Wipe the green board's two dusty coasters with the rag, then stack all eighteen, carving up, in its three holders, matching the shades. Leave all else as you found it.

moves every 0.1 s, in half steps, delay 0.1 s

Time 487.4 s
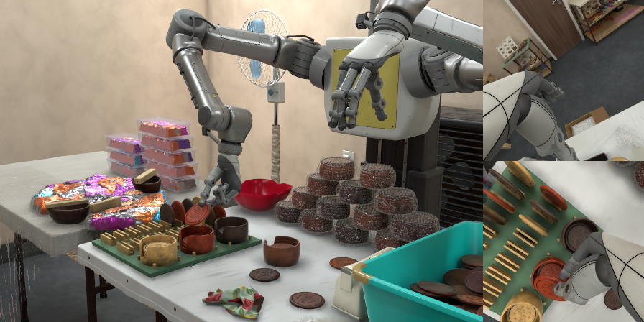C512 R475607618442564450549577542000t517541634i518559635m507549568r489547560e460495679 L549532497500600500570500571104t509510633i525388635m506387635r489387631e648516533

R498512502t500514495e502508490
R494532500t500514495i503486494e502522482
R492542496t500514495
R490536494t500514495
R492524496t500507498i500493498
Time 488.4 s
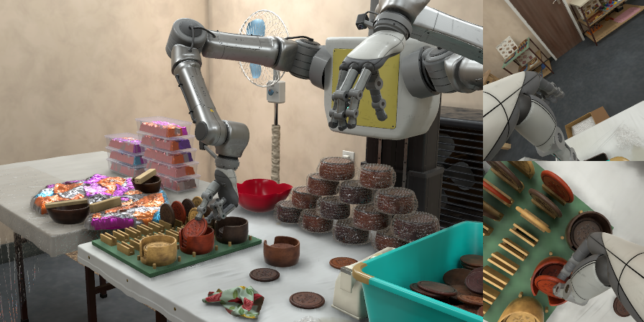C512 R473616617442564450549577542000t517538635i518561636m507549568r489547560e460502676 L549532497500600500570500571104t509510633i525388635m506387635r489387631e648516533

Rt499495499i499505499m500500501
Rt499495500i498507500m500500502r500498505
Rt500497500i499505500m500499508
Rm500499505r500499506
Rm500499507r500499506
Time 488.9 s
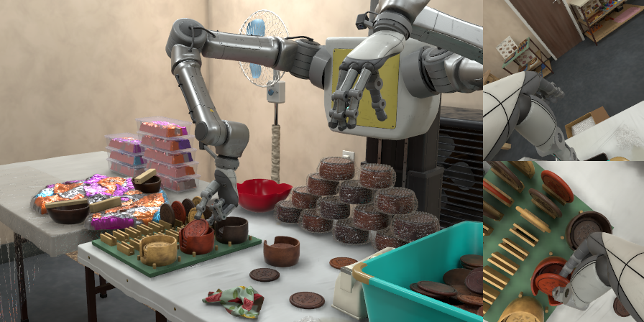C512 R473616617442564450549577542007t516534634i517567635m507547574r489545565e460502676 L549532497500600500570500571104t509510633i525388635m506387635r489387631e648516533

Rm500500506
Rr500499504
Rr500499502
Ri500500501
R506492510504500496500
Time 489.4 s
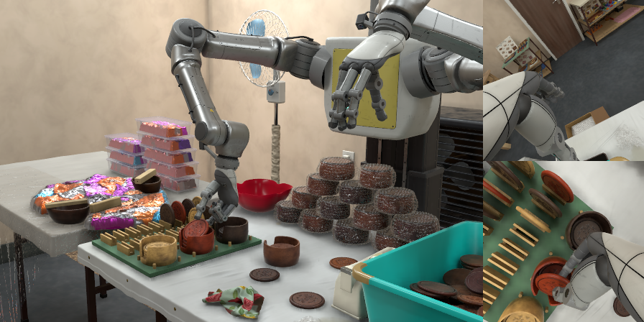C512 R473616617442564450549577542007t516534634i517567635m507547579r489544571e460502676 L549532497500600500570500571104t509510633i525388635m506387635r489387631e648516533

R518480520510500490500
R517464530516500482500
R501450538522500476500
R479452546523500472500
R457472555523500470500
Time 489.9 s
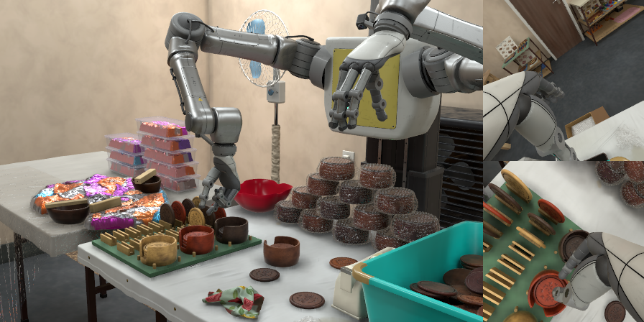C512 R474607625454580462561560553007t516534634i517567636m507547580r489543571e457497687 L549532497500600500570500571104t509510633i525388635m506387635r489387631e648516533

R443490561523500472500
R435496563523500472500
R435498565523500472500
R435500565525500472500
R433502567525500472500
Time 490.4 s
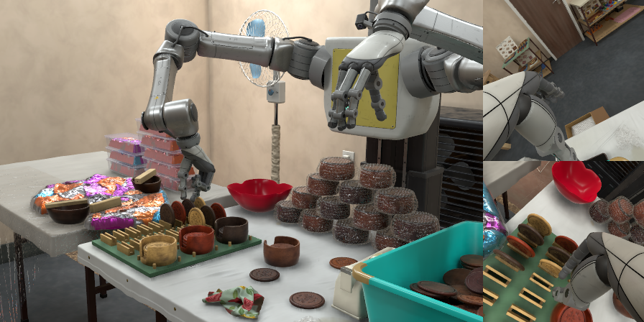C512 R459606643479596481572528563007t516534634i517567636m507547580r489543571e454503702 L549532497500600500570500571104t509510633i525388635m506387635r489387631e648516533

R433502565526500474500e496530502
R441508559524500476500e498532488
R453520549520500480500e500534480
R471522533512500488500e500532482
R486510516506500496500
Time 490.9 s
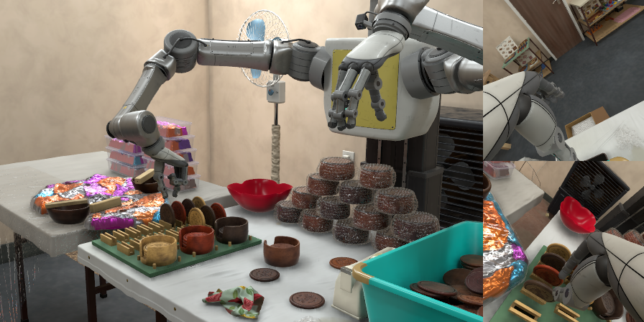C512 R446610657500600499576501565007t516534634i517567636m507547580r489543571e453511702 L549532497500600500570500571104t509510633i525388635m506387635r489387631e647516533

hold
R502498502
hold
R502510500t500502501i500495500
R500526500t500503501i500493500
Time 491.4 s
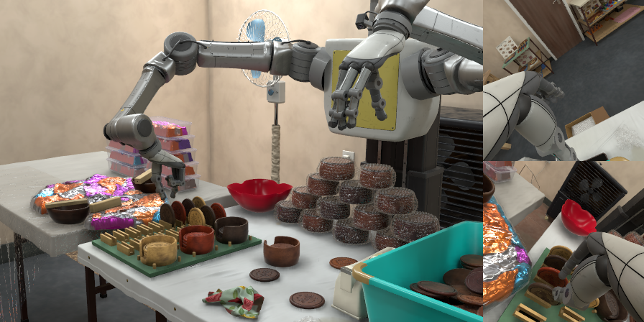C512 R446611657500600500576500566006t516534634i517566636m507547580r489543571e453512701 L549532497500600500570500571104t509510633i525388635m506387635r489387631e647516533

R500534502t501504500i501493499
R502530502t501506500i501493500
R502520502t501505500i501494500
R502508502t500501499i500497499
Rt500506498i501493497r500500499
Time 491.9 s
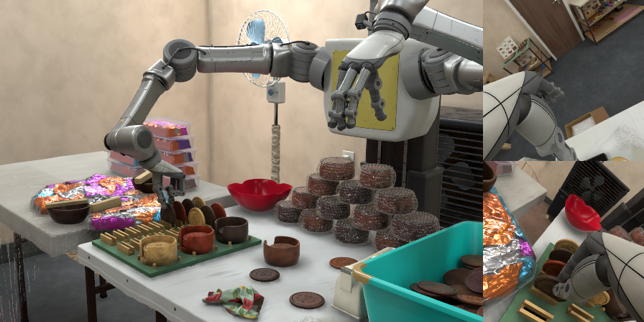C512 R445618658500600500576500566000t516538635i518559636m507547580r489543571e453516699 L549532497500600500570500571104t509510633i525388635m506387635r489387631e647516533

Rt501512495i502489495m500500496r500500497
Rt501515495i502486494
R502492502t501515495r500500497
R502482502t501514496m500500497r500500497
R502464502t501514496m500500497r500500497
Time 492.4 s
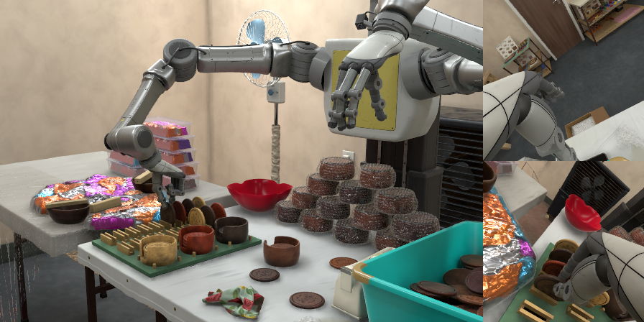C512 R445616657500600500576500566000t517540634i518558635m507548575r489544567e453515700 L549532497500600500570500571104t509510633i525388635m506387635r489387631e647516533

R502446502t501514496m500500497r500500497
R508432504496500506500t501514495m500500497r500501497
R520424510486500518500t501514495m500500497r500501497
R536430507478500524500t501514495m500500497r500501497
R554448499476500526500t501514495m500500497
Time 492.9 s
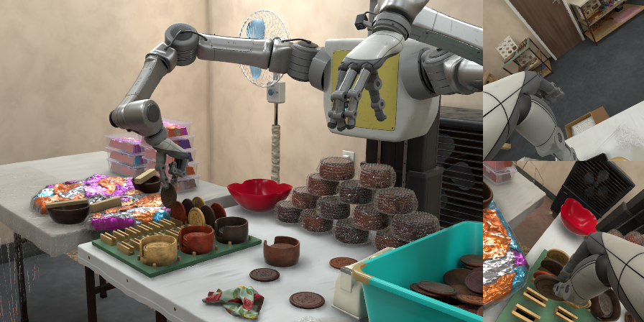C512 R449600658488599491575515565000t517540634i518558635m507548570r489545562e454501712 L549532497500600500570500571104t509510633i525388635m506387635r489387631e647516533

R572472485476500526500t501514495m500501498r500501498e509456530
R585494472476500524500t501514495m500501498e506466504
R595506466476500524500t501514495r499502499e504478482
R597510466476500526500t501514496
R597510466474500526500t501514496
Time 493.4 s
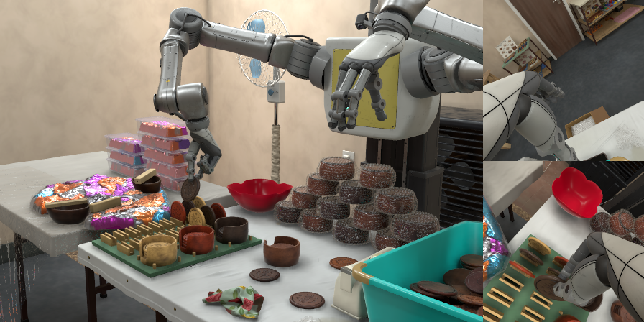C512 R470598650463588470566548558000t517540634i518558635m507549568r489547560e456492713 L549532497500600500570500571104t509510633i525388635m506387635r489387631e647516533

R595514466476500524500t501514495
R593516466476500524500t501514495
R593520466476500526500t501514495
R579528471480500522500t501514495
R556540479486500514500t501514495
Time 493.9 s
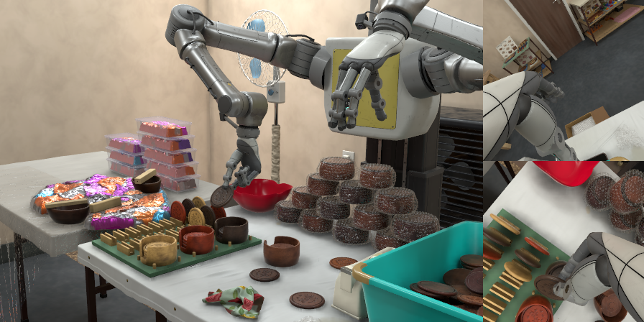C512 R494602639444568452551573545000t517540634i518558635m507549568r488547560e459494685 L549532497500600500570500571104t509510633i525388635m506387635r489387631e647516533

R532536489490500506500t501514495
R512518500t501514495
Rt501514495
R500498504500500500500t501514495
Rt501514495
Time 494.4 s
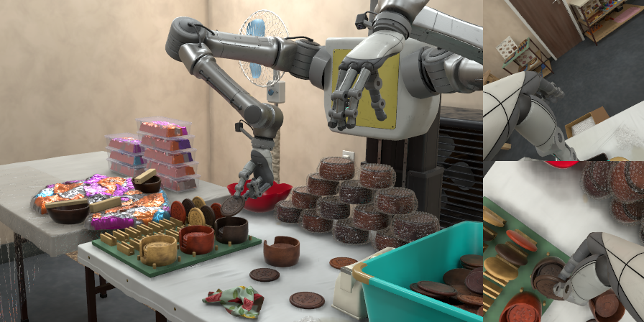C512 R498607638442564450549577542000t517540634i518558635m507549568r488547560e459501678 L549532497500600500570500571104t509510633i525388635m506387635r489387631e648516533

R498512500t501514495e502504492
R494532500t501514495
R492542498t501514495
R490538494t501514495
R494524496500500500500t500507498i501493498
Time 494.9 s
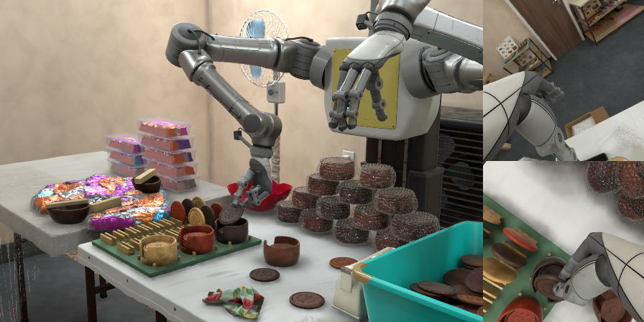C512 R496615636442564450549576542000t517540634i518558635m507549567r488547560e459506676 L549532497500600500570500571104t509510633i525388635m506387635r489387631e648516533

R498510500t500500501i500499500
Rt500499500i500501500
hold
Rt500500499i500501499
Rt500499500i500501500
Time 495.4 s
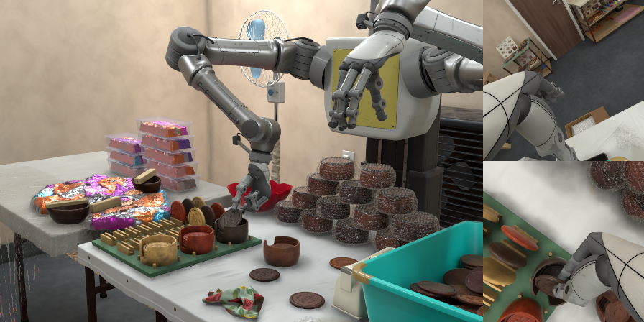C512 R496616636442564450549577542000t516538634i518560635m507549567r488547560e459508676 L549532497500600500570500571104t509510633i525388635m506387635r489387631e648516533

Rt499495500i499505500m500500501
Ri499508500m500500502r500498505
Rt499497500i499506500m500498508r500499505
Rt500501500i500503500m500499505r501499506
Rm499499507r501499506
